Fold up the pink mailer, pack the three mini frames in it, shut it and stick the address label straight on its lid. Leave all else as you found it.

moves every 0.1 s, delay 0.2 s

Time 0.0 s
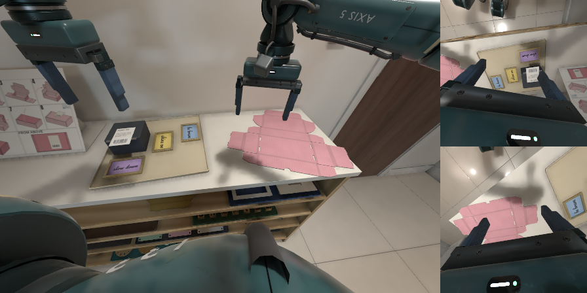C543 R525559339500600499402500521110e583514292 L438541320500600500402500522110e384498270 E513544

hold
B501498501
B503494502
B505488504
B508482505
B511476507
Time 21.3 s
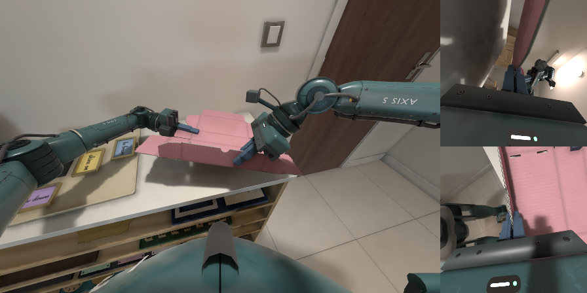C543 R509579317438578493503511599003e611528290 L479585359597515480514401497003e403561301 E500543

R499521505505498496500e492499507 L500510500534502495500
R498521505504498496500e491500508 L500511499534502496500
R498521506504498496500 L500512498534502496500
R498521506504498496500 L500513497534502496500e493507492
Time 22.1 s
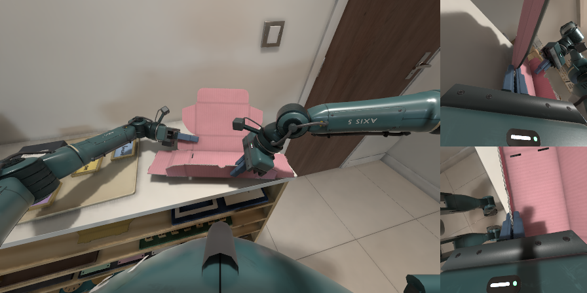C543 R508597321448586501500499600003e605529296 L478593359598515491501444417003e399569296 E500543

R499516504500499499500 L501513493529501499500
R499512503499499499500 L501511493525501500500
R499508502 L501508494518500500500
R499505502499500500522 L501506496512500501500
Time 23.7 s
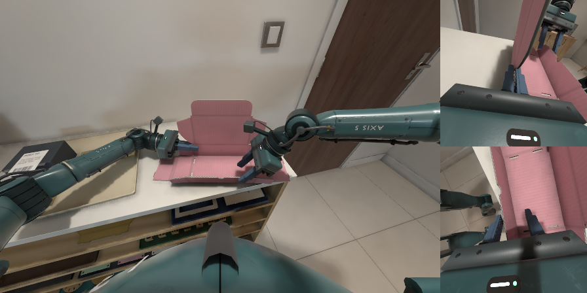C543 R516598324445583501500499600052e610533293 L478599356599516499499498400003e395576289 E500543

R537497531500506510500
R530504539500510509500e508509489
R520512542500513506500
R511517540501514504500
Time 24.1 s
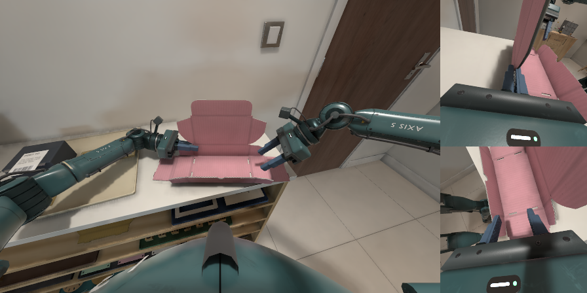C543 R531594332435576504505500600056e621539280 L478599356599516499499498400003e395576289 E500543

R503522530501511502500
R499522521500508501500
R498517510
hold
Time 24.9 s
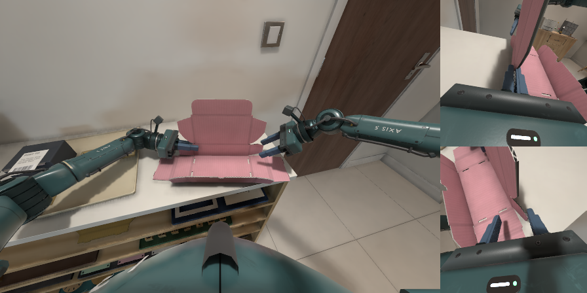C542 R536600352431569522526496596056e619543284 L478598356599516499500497400003e395576289 E500543

R500502496
R501492498
R501491507
R501496516 L500506500
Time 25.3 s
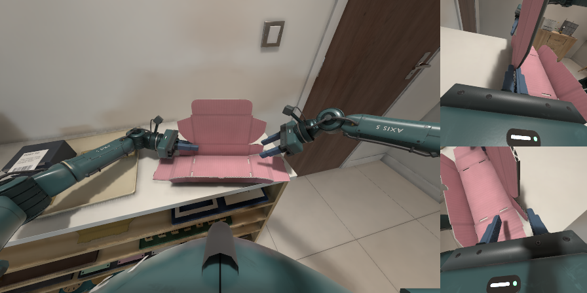C543 R536600351432570520526498596055e619542283 L478598356599516499499498400003e395576289 E500543

R500510513
R499519507
R497519499
R497513495
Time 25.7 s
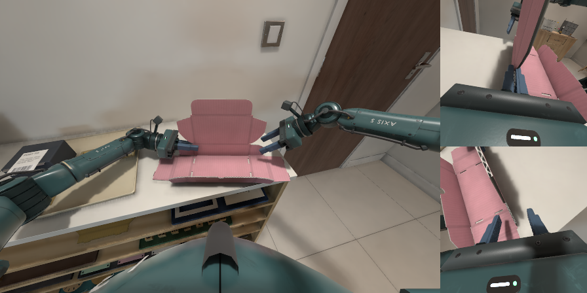C543 R536600355432571519526500597056e617542286 L478598356599515499499498400003e395576288 E500543

R498507495
hold
hold
R496501490
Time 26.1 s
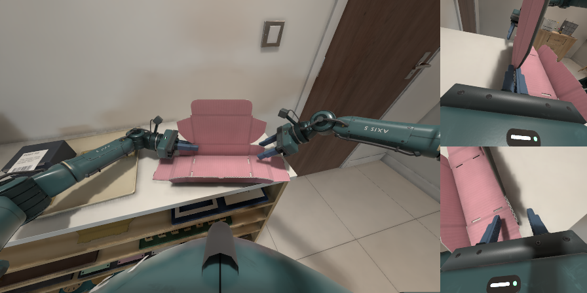C543 R535605354432571519526499597056e617545286 L478598356599515499499498400003e395576289 E500543

R493502480500498500500
R493501475500493500500e504497495
R493501476499488500500
R492501477499485500500
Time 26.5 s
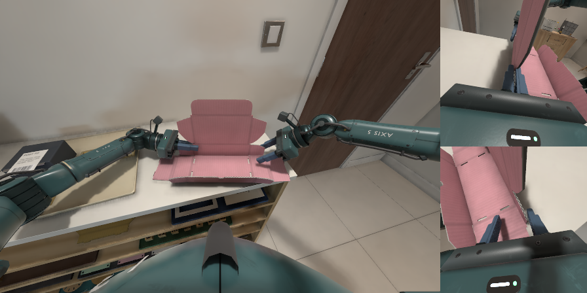C543 R533605348432571517524499597056e618544285 L478598356599515499499498400003e395576289 E500543

R489502478500485500500
R483501484500489500500
R479501491499494500509 L500506501
R476500497
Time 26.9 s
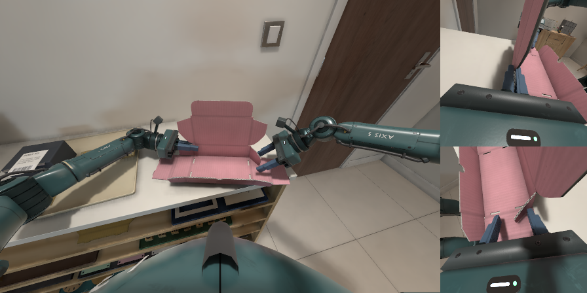C543 R530606339430571504505499600056e618545284 L478599355599516498498499400003e395576289 E500543

R476501500500499500516
R479501502
R484500506500500500507
R490500508
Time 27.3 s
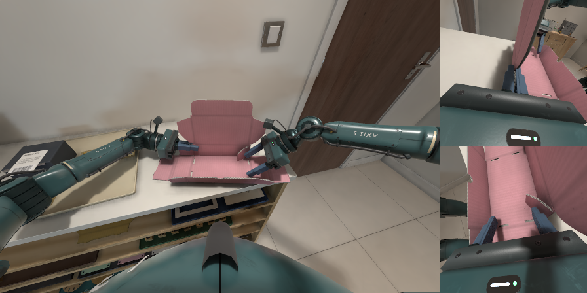C543 R520606337430571501501500600077e614545289 L478599355599515499499498400003e395576289 E500543

R496499507500500500485
R506495501
R514488495500500501479
R522481493
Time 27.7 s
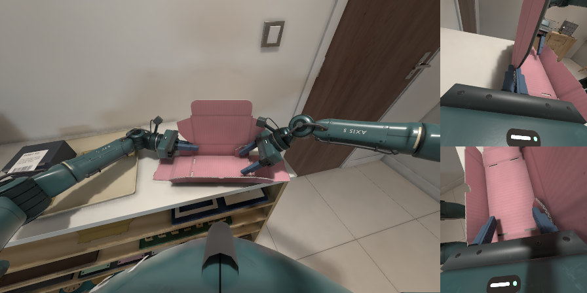C543 R517605339430571501501500600072e611545293 L478599356599515499499498400003e395576288 E500543

R528477493500500500500e518488478 Le501501500
R529476484
R527478472
R521485461
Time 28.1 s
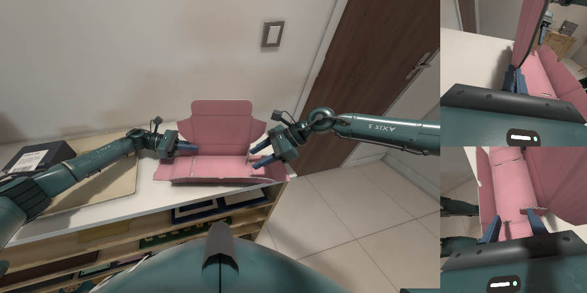C543 R527597336429571501502500600055e617542286 L478599355599515499499498400003e395576288 E500543

R514494456
R509504455
R505512459
R500523470
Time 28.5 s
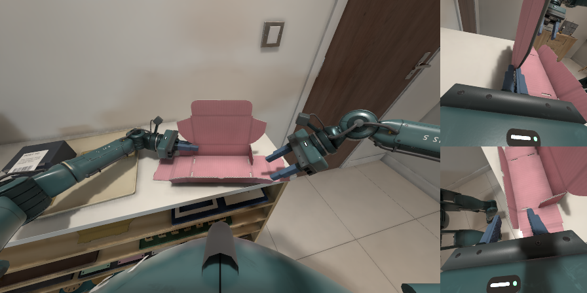C543 R535592320429571502502499600055e627540270 L478599356599515499499498400003e395576289 E500543

R496529484
R495529500
R495524511e494502518
R495520521
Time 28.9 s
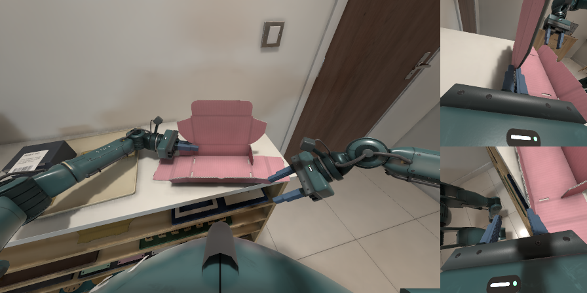C543 R535600309429570501501499600054e630543262 L478599356599515499499499400003e395576289 E500543

R494514528
R489510529
R486502523
R482499516
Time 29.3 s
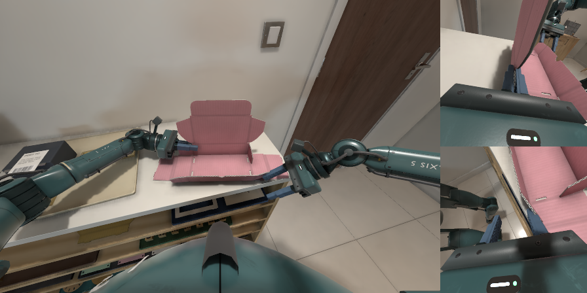C543 R533606317429570501501500600055e628544268 L477599356599515501501499400003e395576288 E500543

R478500512500500500491
R476499507
R477500503500500500483
R481500501
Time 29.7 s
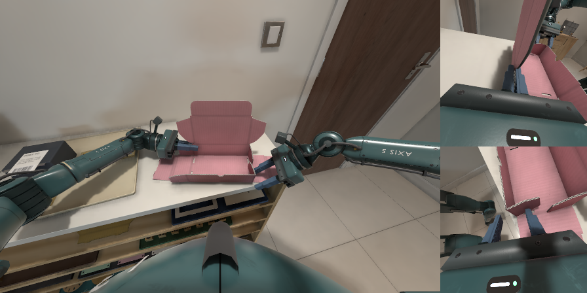C543 R525606323429571501501500600046e622545278 L478599356599515499499499400003e395576288 E500543

R486500501500500500481e492495512
R491500501
R496500501
R498501501
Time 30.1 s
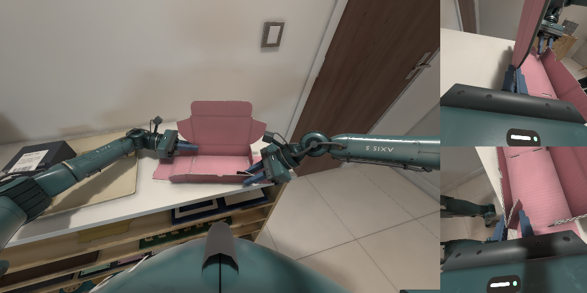C543 R518606323429571501501500600020e618543285 L478599356599515499499499400003e395576289 E500543

R499501501500500500497
hold
R500500501500500500492
hold
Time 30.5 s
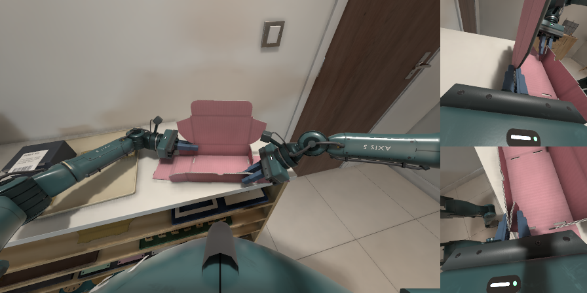C543 R517606323429571501501500600016e617543286 L478599356599515499499499400003e395576289 E500543

hold
hold
R501500500499500500514
R505499500
R511497500500499500526
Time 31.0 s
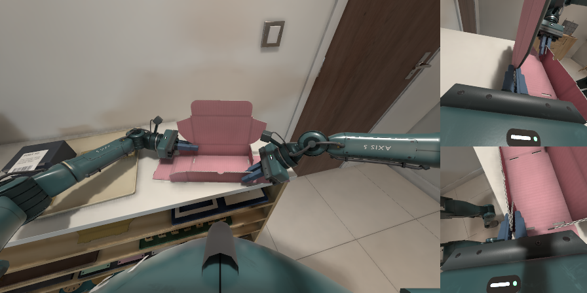C543 R517606324429571502502499600008e617543286 L478599356599515499499499400003e395576288 E500543

R520494501
R528491501500500500520
R537488502
R539486502
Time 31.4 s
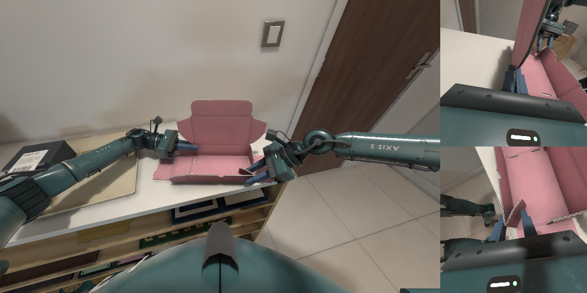C543 R522604324430571501501499600035e620543282 L478599356599515499500499400003e395576288 E500543

R527491502
R510497501
hold
hold
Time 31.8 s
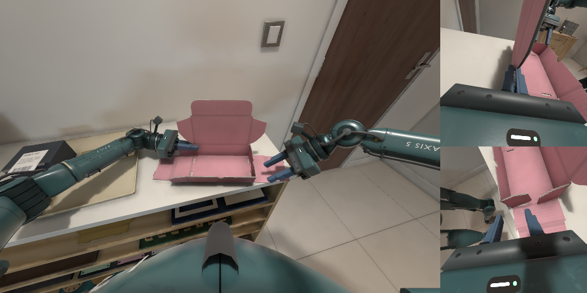C543 R535599324429571502502499600046e626543272 L478599356599515499500499400003e395576289 E500543

hold
R518494505498507498515 L501502499
R537489508496515496529 L501496499
R545491509496517494500 L500488499
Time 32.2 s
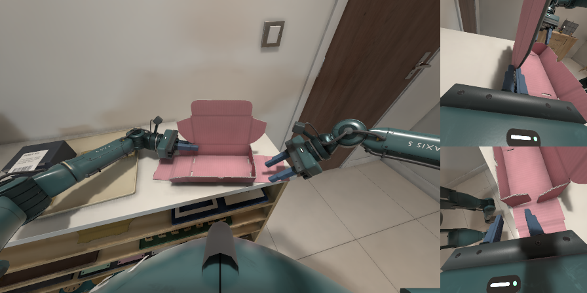C543 R536599324429571501502499600046e626543272 L478599356599515499500499400003e395576288 E500543

R542499507496514493532 L499480500
R535511507496509492500 L499480501
R528521507497505493520e499498498 L500482501
R515528506498501494500 L500488501
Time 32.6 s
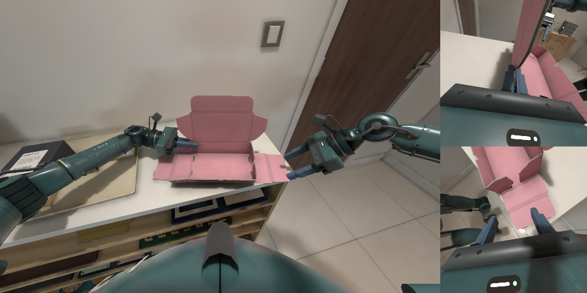C543 R552596328437577512522504597075e630541261 L478594355599515499499498400003e394574288 E500543

R501527504499499495500 L500494501
R487520502500497497500
R481508501501495499507
R483494498501493500500 L499502500
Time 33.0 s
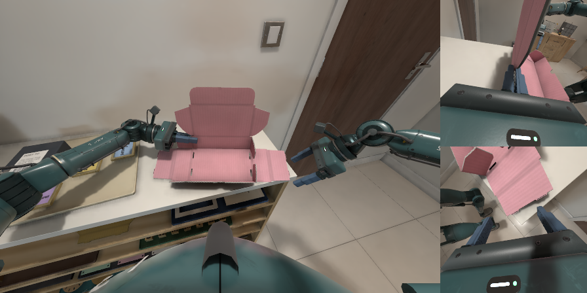C543 R559606330444582511526505596095e630542263 L478589355599516499499498400003e393572288 E500543

R488484496502493500500 L499506500
R488479497506493500500 L502513499
R484480499509493500500 L504519498
R479483500512494498500 L504523498
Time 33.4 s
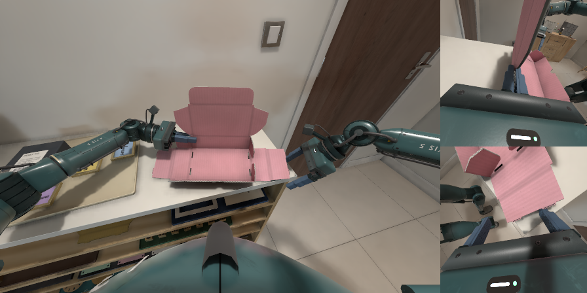C543 R553606329444583508519503598102e628541267 L477590356599516500500498400003e392572288 E500543

R473488500514497496503 L502522498
R469493500512500495500 L502516499
R466496501509503495500e487489524 L501510500
R464501499504505494500 Le500499501
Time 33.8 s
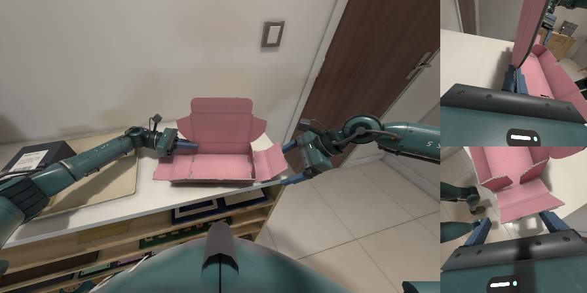C543 R545599329446582518512487598103e628540268 L478598355599515499499498400003e395576288 E500543

R466504501501506494497
R475502502500504494500 L501506500
R482501503500501495487
R486500508500500496500
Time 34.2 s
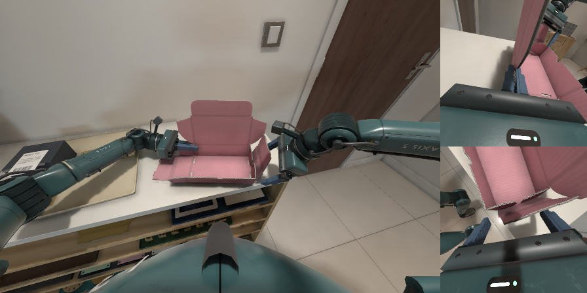C543 R531598329455585528517477596102e621535280 L478599355599515499499498400003e395576289 E500543

R489500511500499497493
R489501510498494496500
R489503507495488494500
R491503504492485490500
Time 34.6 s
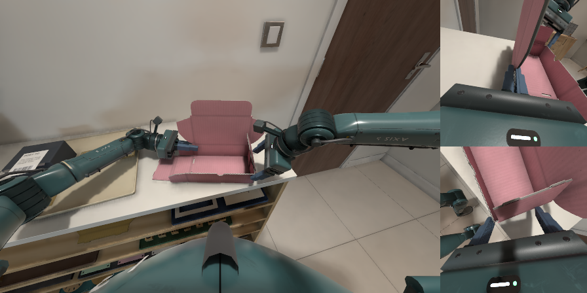C543 R525598332462588529517476596087e614533288 L477599356599515499499498400003e395576289 E500543

R496503502492482486509
R504504500495473484500
R511506500499464485494
R512507505504466486500
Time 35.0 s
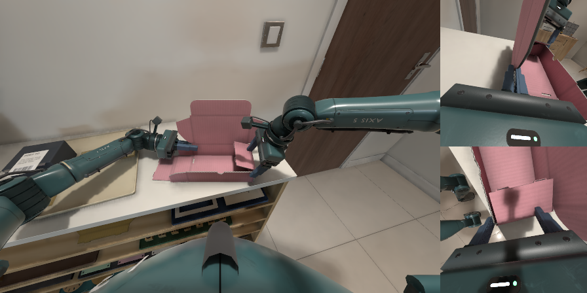C543 R523598334471594516497483598086e606529295 L477599356599515500500498400003e395576289 E500543

R508507509507474486468e487493508
R504507509510481485500e482490510
R502507510512485485468e483490509
R501506510514487485500
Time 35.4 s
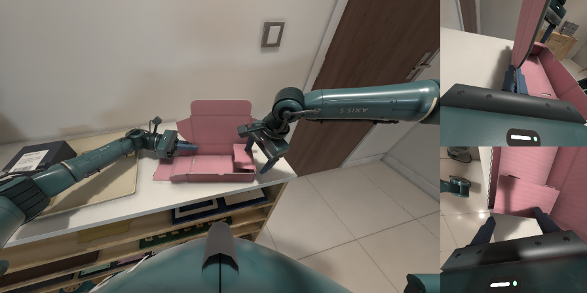C543 R527598336485598513453481586078e602527298 L477599356599515500500498400003e395576288 E500543

R501505510516489486471
R501504509519490489500
R501504509523489492476
R500503510526485493500
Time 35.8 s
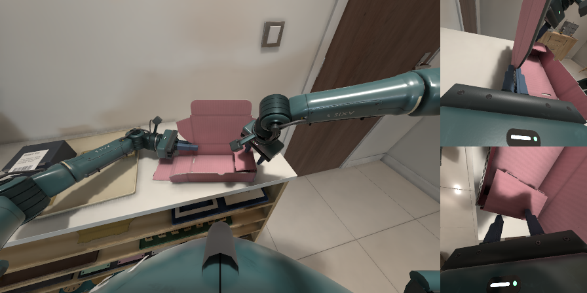C543 R527598341500594534434474570042e595522302 L477599356599515500500498400003e395576289 E500543

R498502511527482495500
R497503508517487497500
R497504504506495499500
hold
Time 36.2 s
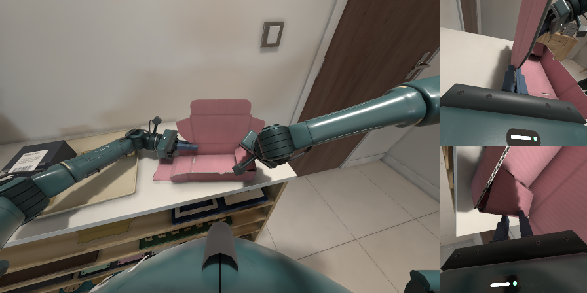C542 R526597344497575566419460542021e595523302 L477599356599515501501499400003e395576288 E500543

hold
R498504503
hold
R496503506504489496500
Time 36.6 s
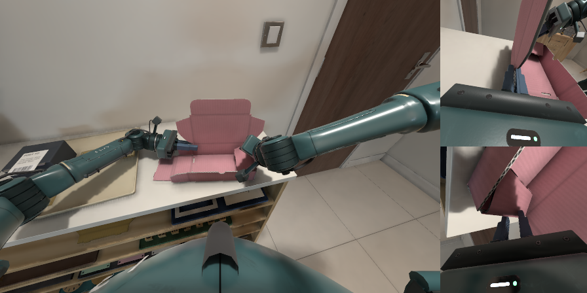C543 R526597344496571570417459536020e595524302 L477599356599515501501498400003e394576288 E500543

R494502510512473490505
R493504509510470482500e506504497
R495509506502483475500
R495513504498494475503
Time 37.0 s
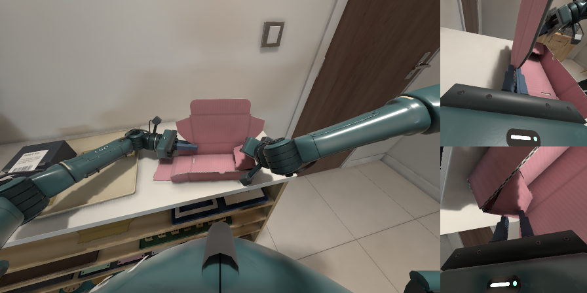C543 R525597346488566574409462518026e597524301 L477599356599515501502499400003e394576288 E500543

R495516503498498481504
R497518501498499488500
R497520502498498493490
R499518501498498496490
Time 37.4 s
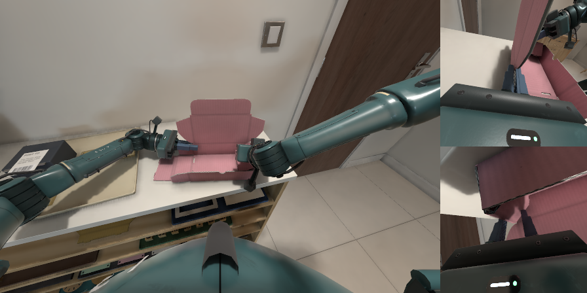C543 R523600347498567574400493503031e587521305 L477599356599515501502499400003e395576288 E500543

R501512501498499499470
R505508501499500500500
R507504501
R509503501
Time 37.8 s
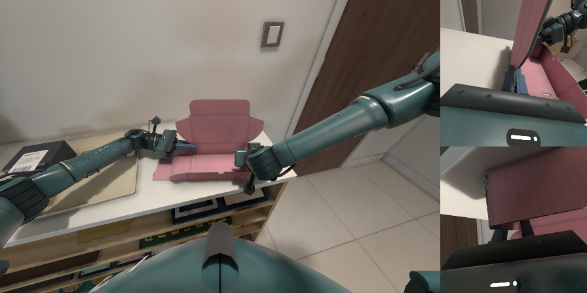C543 R524604347501568573400500501021e584522307 L477599356599515501501499400003e394576288 E500543

R509502502
hold
R507502502
R505502502
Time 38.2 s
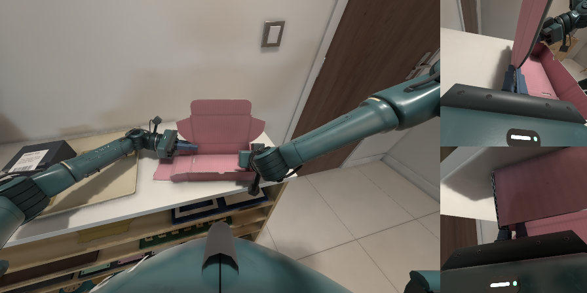C543 R526604347499568574400499499009e587522306 L478599356599515501501499400003e395576288 E500543

hold
R505502502499503499505
R503506502
R501512502
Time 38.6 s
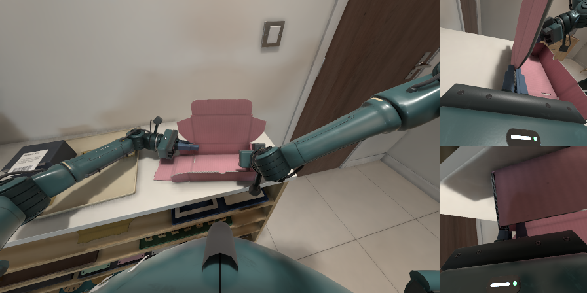C543 R526604347498568574400499499009e588522305 L478599356599515501501499400003e395576288 E500543

R499517502
R499520502
R499518502
hold
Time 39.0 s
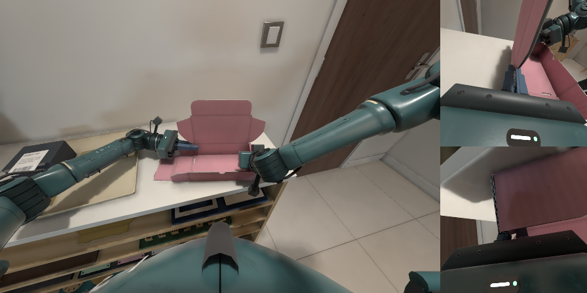C542 R526606347499567574400499499010e587524306 L477599357599515501501499400003e395576289 E500543

hold
R499514501
hold
hold
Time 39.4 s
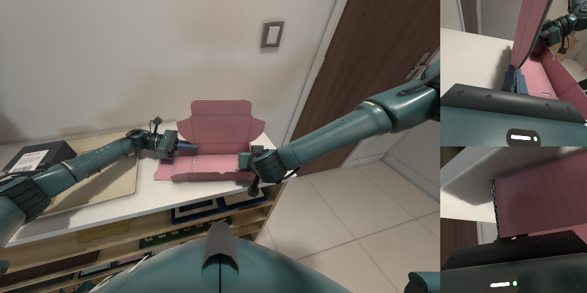C542 R526607347499568574400500499010e586524307 L477599357599515501501499400003e395576289 E500543

R499515502
R499517502
hold
hold
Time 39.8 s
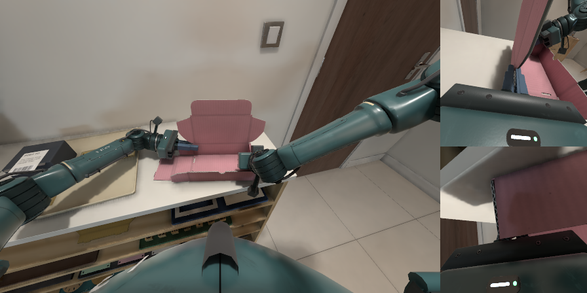C542 R526607347499568573400500500010e586524307 L477599357599515501501499400003e395576289 E500543

R499508502
R499501502500502499490 L501506498499502501517
R499500502
R499500502
hold
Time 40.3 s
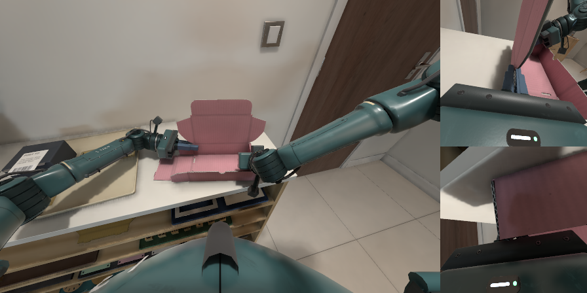C543 R526607347499568573400500500010e586524306 L478599356599515501501499400005e395576288 E500543

R501500500 L499499500500500501509
L495501499501500505500
R501500500500500500500 L491502499501500510510
L487503499501501514500
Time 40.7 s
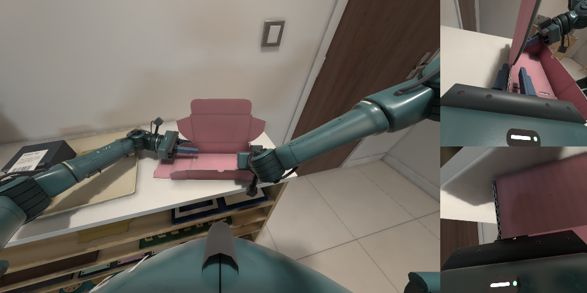C543 R526607347501568573400500501009e586524307 L478600355599516499500498400029e395576288 E500543

L484503499501501517509
L480504499501500519500
L478503498501500520509
L478503497501501520500
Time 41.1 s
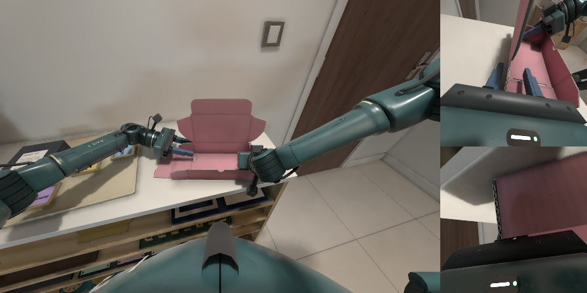C543 R526607347501568573400500501009e586524306 L473601355594534499499499400047e391569288 E500543

L479502497501501519500
L481502497500500516500
L485502497500500512500
L491501499500500507500
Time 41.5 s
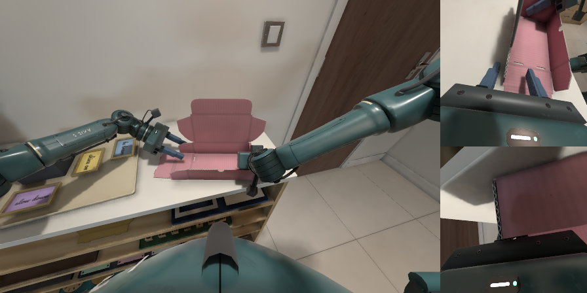C543 R526607347501568573400500501009e586524306 L464602354581559499499500400056e386560288 E500543

L496500500500500503500
hold
hold
hold
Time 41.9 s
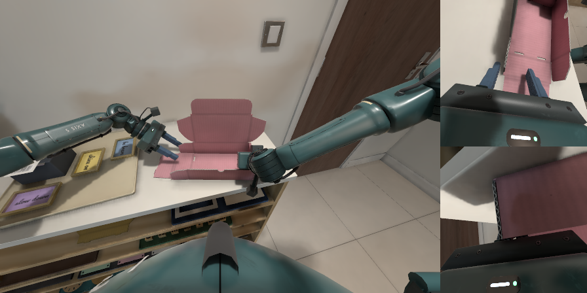C543 R526607347501568573400500501009e586524306 L460602353573568499499500400056e385556287 E500543

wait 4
L506502498500500502500
L512504496500499504500
L514502488
L511500481
